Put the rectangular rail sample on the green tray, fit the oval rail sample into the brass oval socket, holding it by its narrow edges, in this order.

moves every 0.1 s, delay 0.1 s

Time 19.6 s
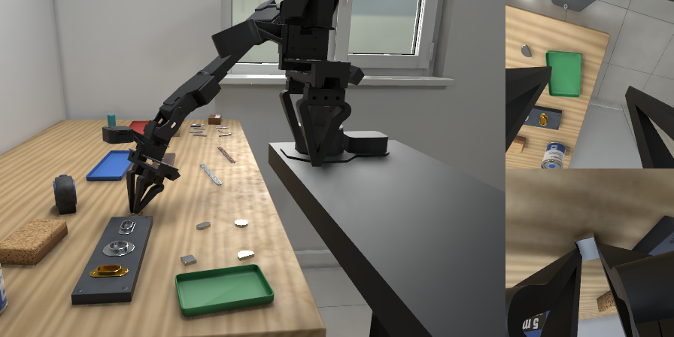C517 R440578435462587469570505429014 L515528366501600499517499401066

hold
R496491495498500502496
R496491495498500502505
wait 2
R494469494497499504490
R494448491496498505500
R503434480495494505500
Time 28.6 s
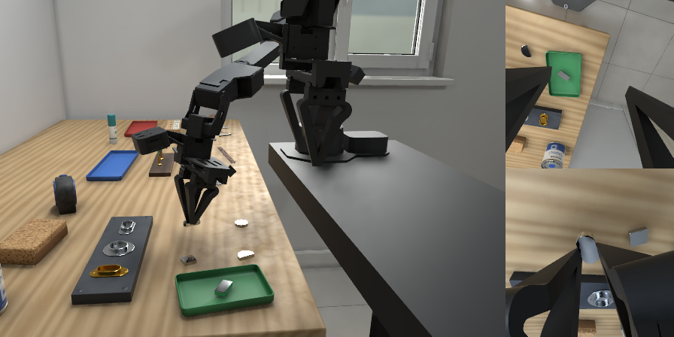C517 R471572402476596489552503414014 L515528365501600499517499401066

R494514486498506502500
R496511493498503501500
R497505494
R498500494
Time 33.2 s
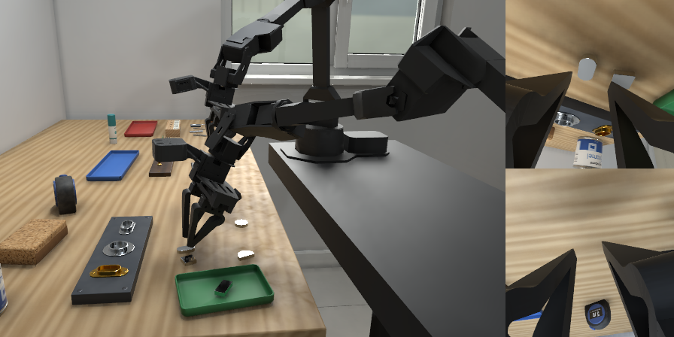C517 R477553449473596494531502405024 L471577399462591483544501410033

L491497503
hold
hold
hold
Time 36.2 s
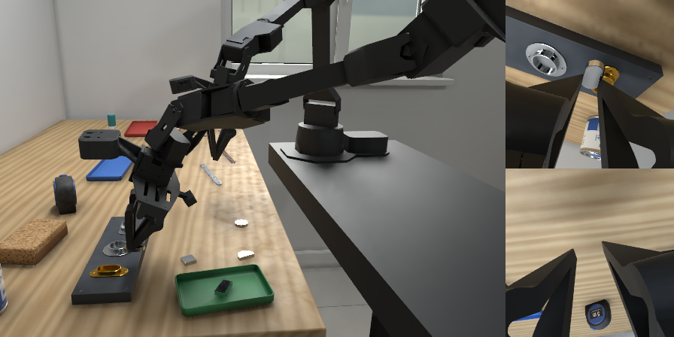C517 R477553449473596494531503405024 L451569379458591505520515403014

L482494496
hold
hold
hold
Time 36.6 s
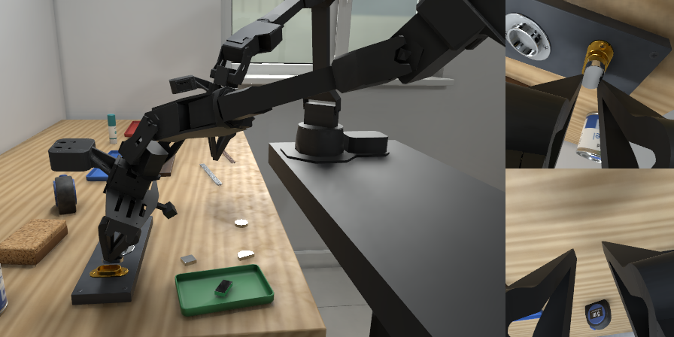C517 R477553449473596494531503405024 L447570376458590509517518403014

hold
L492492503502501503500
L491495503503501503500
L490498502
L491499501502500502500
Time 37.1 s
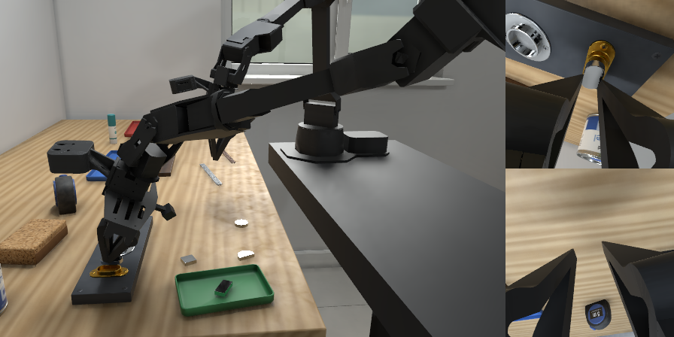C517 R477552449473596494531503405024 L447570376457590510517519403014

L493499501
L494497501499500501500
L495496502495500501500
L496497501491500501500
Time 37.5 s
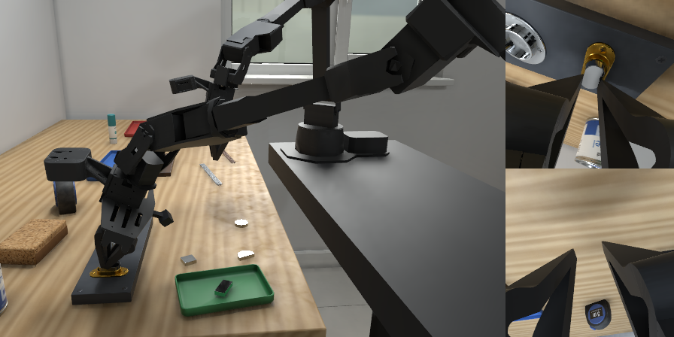C517 R477552449473596494531503405024 L446572376458590510517519403014

L497496502492500501500
hold
hold
hold
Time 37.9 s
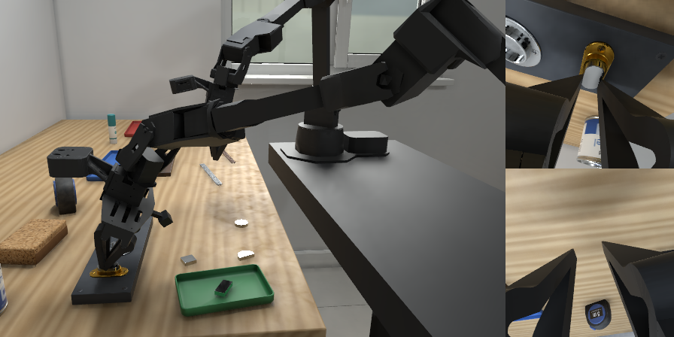C517 R477552449473596494531503405024 L446573376458591503517511402014

L496488503501500503519
L494481504503500504500
L494479504
hold
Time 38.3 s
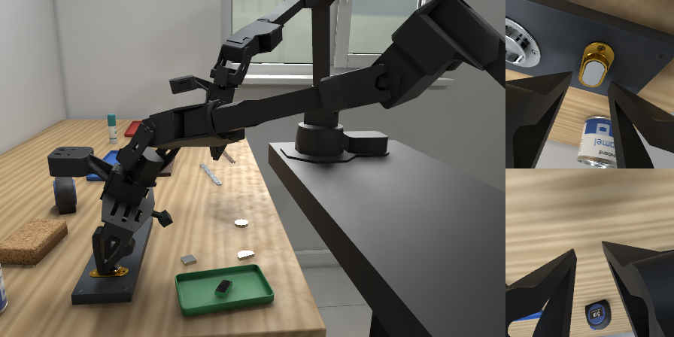C517 R477552449473596494531503405024 L446573376458591502517510402033

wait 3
L497463503503501504500
L500447502
L510431497
L518418492504500506500
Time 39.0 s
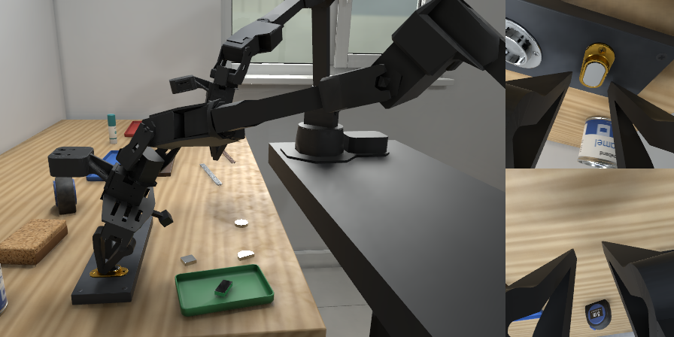C517 R478552449473596494531503405024 L446571376459591503516510402033

L524419488504500506500
L524428488
L517443491
hold
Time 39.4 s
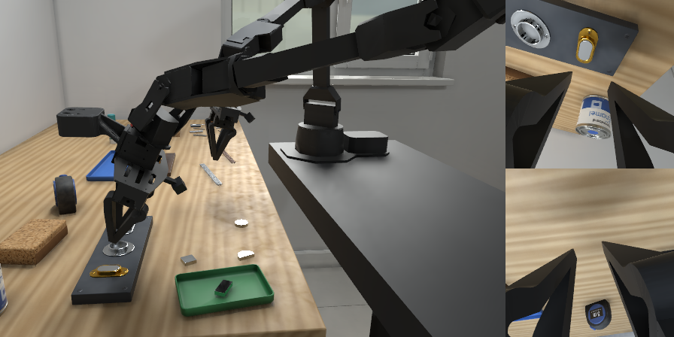C517 R478552449473596494531503405024 L453556372458591503516511402033

hold
L501471500
hold
hold
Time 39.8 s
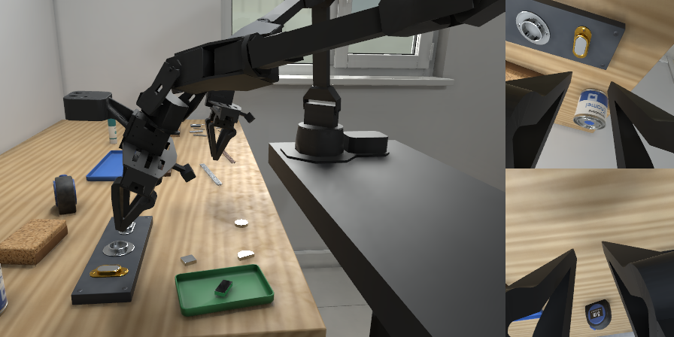C517 R478552449473596494531503405024 L455554371458591503516511402033

hold
hold
hold
hold
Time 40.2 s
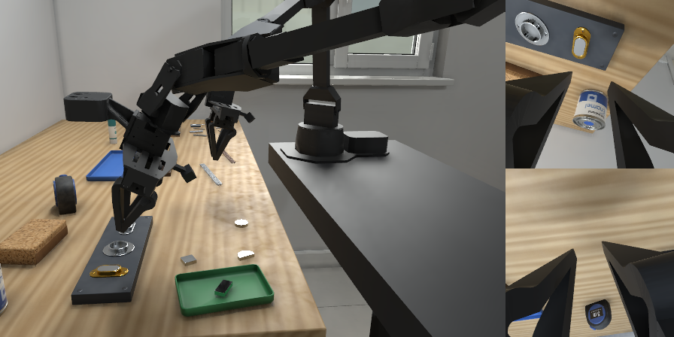C517 R478552449473596494531503405024 L455554371458591503516511402033

hold
hold
hold
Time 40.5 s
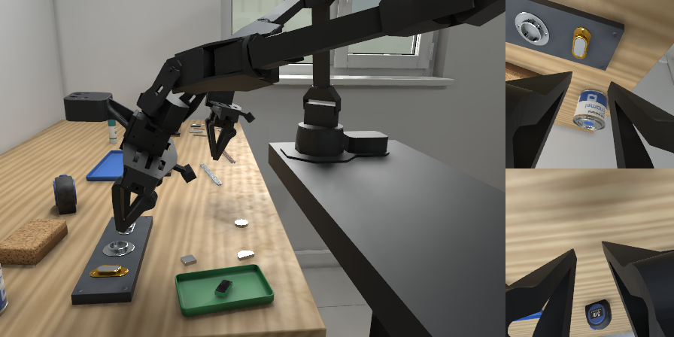C517 R478552449473596494531503405024 L455554371458591503516511402033

hold
hold
hold
hold
hold
hold
hold
hold
hold
hold
hold
hold
hold
hold
hold
hold
hold
hold
hold
hold
hold
hold
hold
hold
hold
R498486498
hold
hold
hold
hold
hold
hold
hold
hold
hold
hold
hold
hold
hold
hold
hold
hold
hold
hold
hold
hold
hold
hold
hold
hold
hold
hold
hold
hold
hold
hold
hold
hold
hold
hold
hold
hold
hold
hold
hold
hold
hold
hold
hold
hold
hold
hold
hold
hold
L498472502
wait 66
done
